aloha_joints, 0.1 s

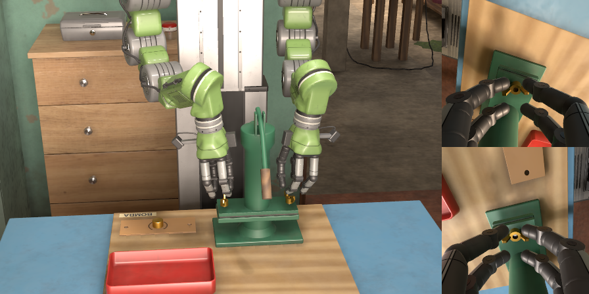R joints -18 -15 75 52 133 142 -23, 477 -30 131, 0 15 -99, -98 19 3, 15, tips 18 -15 147, 18 16 147, -18 15 147, -18 -15 147. L joints -3 -21 77 58 71 -149 -94, 474 135 132, 0 -16 -99, 95 31 -5, 15, tips 19 16 147, 18 -15 146, -18 -15 147, -18 15 147. Torso joints 744. Base. Camera 1903 -97 864, -91 4 -40, 5 100 -1
[-0.058, -0.370, 1.349, 1.012, 1.238, -2.601, -1.635, 0.12, 0.019, 0.016, 0.147, 0.018, -0.015, 0.146, -0.018, -0.015, 0.147, -0.018, 0.015, 0.147, -0.319, -0.259, 1.316, 0.912, 2.325, 2.476, -0.402, 0.12, 0.018, -0.015, 0.147, 0.018, 0.016, 0.147, -0.018, 0.015, 0.147, -0.018, -0.015, 0.147, 0.744, 0.000, 0.000, 0.000]

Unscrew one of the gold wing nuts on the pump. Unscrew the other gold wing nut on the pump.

[-0.063, -0.344, 1.293, 1.058, 1.259, -2.630, -2.139, 0.12, 0.019, 0.016, 0.146, 0.018, -0.015, 0.146, -0.018, -0.015, 0.147, -0.018, 0.014, 0.146, -0.288, -0.247, 1.252, 0.977, 2.378, 2.484, 0.117, 0.12, 0.019, -0.015, 0.147, 0.018, 0.015, 0.147, -0.018, 0.014, 0.146, -0.018, -0.015, 0.147, 0.745, 0.000, 0.000, 0.000]
